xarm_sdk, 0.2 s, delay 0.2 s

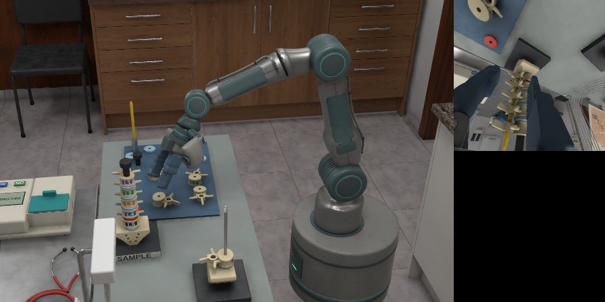R 586 73 1033, 44 24 -86, -34 94 8, 53. Base. Camera 614 1538 2044, -12 -84 -53, -99 14 0
arm.set_servo_cartesian([586.2, 73.5, 1032.8, 174.4, 29.7, -162.6])
arm.set_gripper_position(499)
base.move(0.0, 0.0, 0.0)

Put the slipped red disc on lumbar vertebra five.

arm.set_servo_cartesian([645.6, 8.1, 991.7, 173.3, 33.0, -158.7])
base.move(0.0, -0.2, 0.0)
